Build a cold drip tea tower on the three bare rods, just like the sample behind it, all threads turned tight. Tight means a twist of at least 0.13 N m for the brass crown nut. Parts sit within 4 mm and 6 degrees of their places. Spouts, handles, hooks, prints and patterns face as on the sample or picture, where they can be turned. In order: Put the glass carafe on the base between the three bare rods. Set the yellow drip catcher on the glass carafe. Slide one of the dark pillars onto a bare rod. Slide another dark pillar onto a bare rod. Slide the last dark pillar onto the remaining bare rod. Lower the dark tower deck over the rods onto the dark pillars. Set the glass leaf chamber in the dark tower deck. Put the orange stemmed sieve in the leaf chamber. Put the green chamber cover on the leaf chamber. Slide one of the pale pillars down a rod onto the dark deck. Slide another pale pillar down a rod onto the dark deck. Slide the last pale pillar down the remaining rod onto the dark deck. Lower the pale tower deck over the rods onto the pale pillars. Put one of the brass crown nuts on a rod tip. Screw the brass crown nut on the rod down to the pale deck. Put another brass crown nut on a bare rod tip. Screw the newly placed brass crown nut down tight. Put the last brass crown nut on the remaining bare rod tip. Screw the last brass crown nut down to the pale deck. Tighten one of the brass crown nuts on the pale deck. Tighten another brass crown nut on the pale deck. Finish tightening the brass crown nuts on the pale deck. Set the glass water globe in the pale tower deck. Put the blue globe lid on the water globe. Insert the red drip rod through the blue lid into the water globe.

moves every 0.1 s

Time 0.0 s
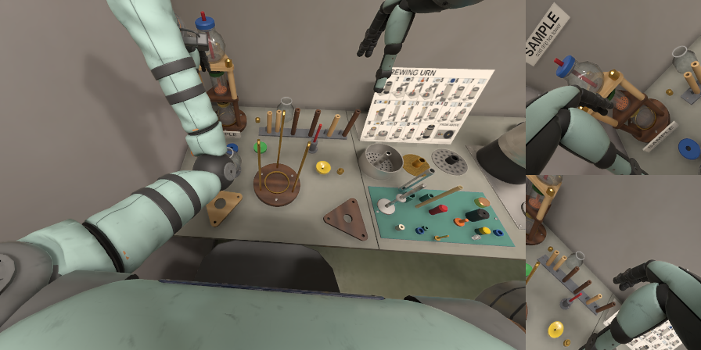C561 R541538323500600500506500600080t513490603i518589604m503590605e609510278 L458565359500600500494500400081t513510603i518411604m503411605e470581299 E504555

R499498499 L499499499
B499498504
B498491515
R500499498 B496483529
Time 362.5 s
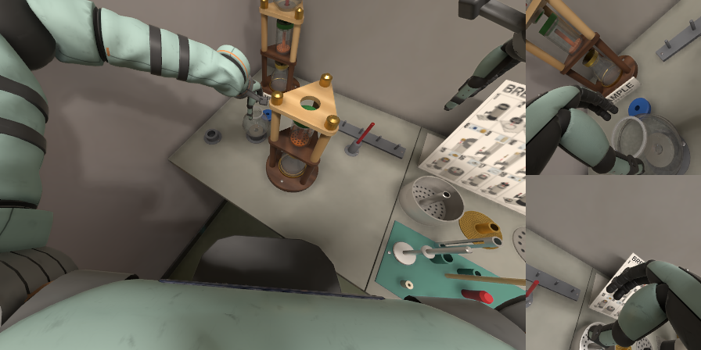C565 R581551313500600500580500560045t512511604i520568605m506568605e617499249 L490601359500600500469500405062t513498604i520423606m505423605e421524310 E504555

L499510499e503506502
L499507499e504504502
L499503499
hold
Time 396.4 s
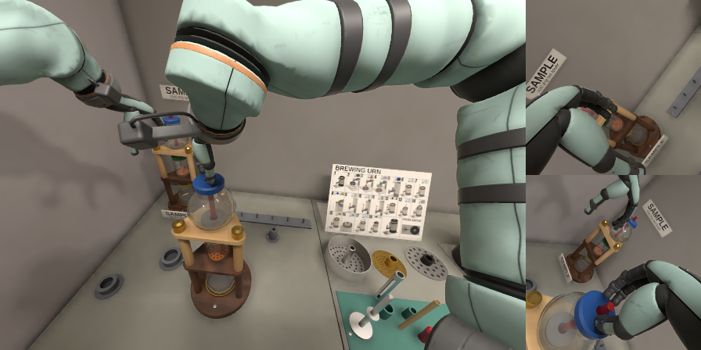C534 R476542315498600506457494590022t512523604i520558605m505558605e561493301 L436543344500600500474500403069t512502604i520420605m506420605e402515255 E475526

R500495499i500499500m500499500
R500488499
R502484499t500499500
R506483499500501500500t500501500
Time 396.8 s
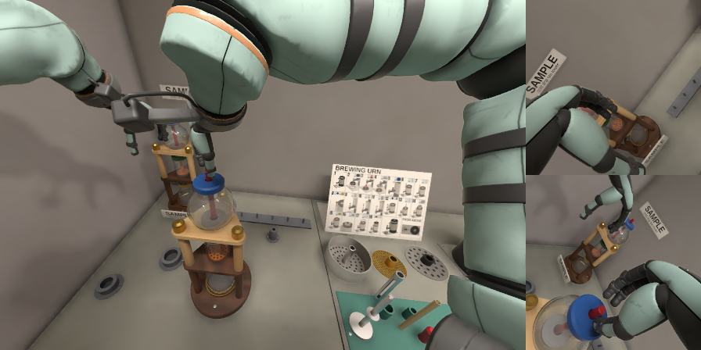C534 R477538315498600506457494590024t512520605i520557605m505557605e562492300 L436543344500600500474500403069t512502604i520420605m506420605e402515255 E475526

R514487500500503500500
R523495502499505500500
R532502504498507500500
R541506505498509499500
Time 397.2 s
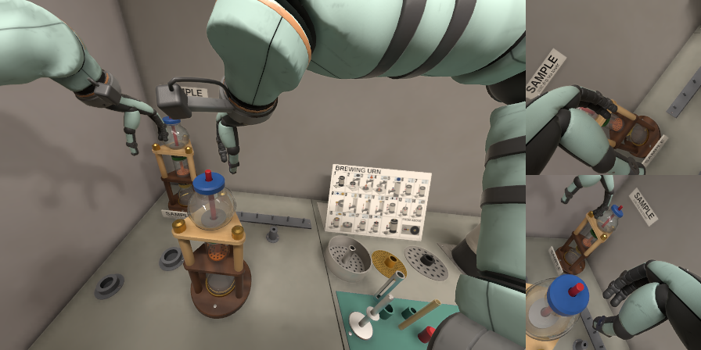C534 R488537317498600504466495594023t512521605i520557605m505557605e571493299 L436543344500600500474500403069t512502604i520420605m506420605e402515255 E475526

R546508504498510499500
R548508504498511499500
R547508503498511499500
R544507502498511499500
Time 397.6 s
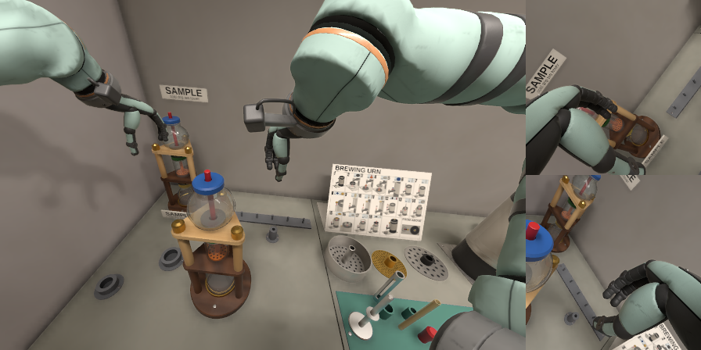C534 R509541318499600501481499598023t512522605i520557605m505557605e587500296 L436543344500600500474500403069t512502604i520420605m506420605e401515255 E475526

R536506502499510499500
R525505501499508499500
R514503500499505499500
hold
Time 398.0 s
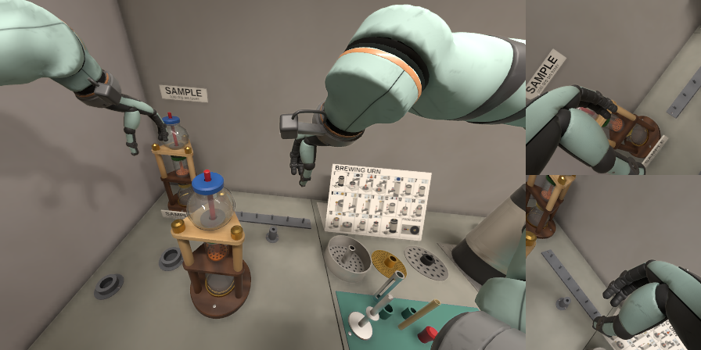C534 R519543319499600500491500600023t512522605i520557605m505557605e596506293 L436543344500600500474500403069t512502604i520420605m506420605e401516255 E475526

hold
hold
R500498498
hold
hold
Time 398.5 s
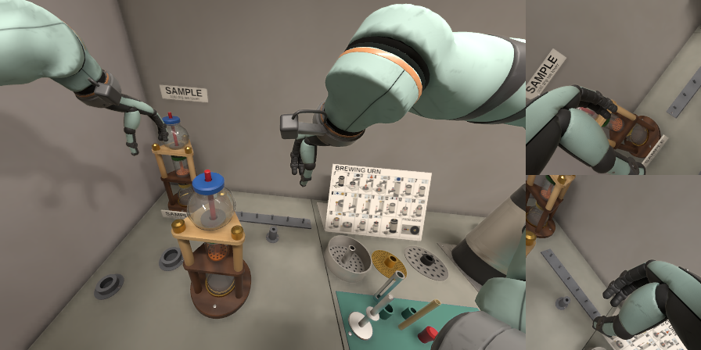C534 R519543319500600500491500600023t512522605i520557605m505557605e596506293 L436543344500600500474500403069t512502604i520420605m506420605e401516255 E475526

hold
hold
hold
hold
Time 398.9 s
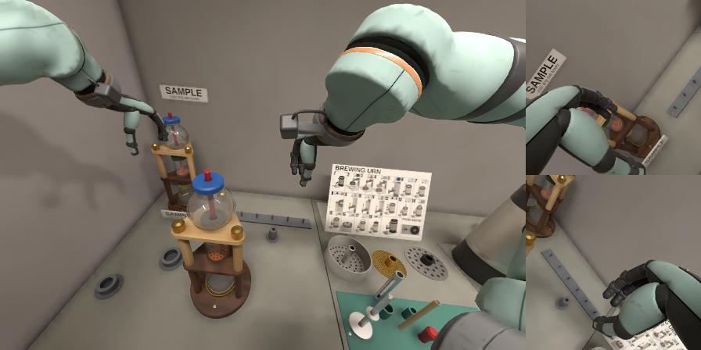C534 R519543319500600500491500600023t512522605i520557605m505557605e596506293 L436543344500600500474500403069t512502604i520420605m506420605e401516255 E475526

hold
hold
hold
hold
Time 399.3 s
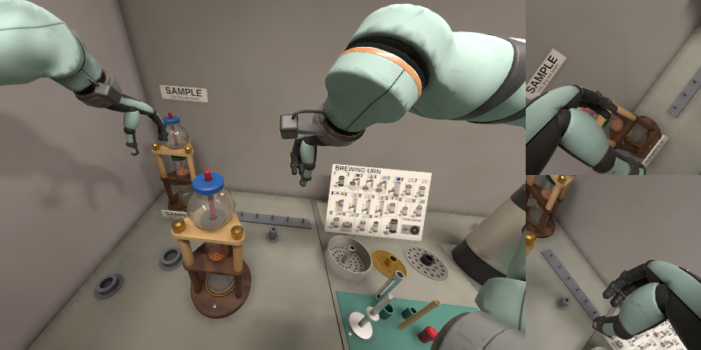C534 R519543319500600500491500600023t512522605i520557605m505557605e596506293 L436543344500600500474500403069t512502604i520420605m506420605e401516255 E475526

done
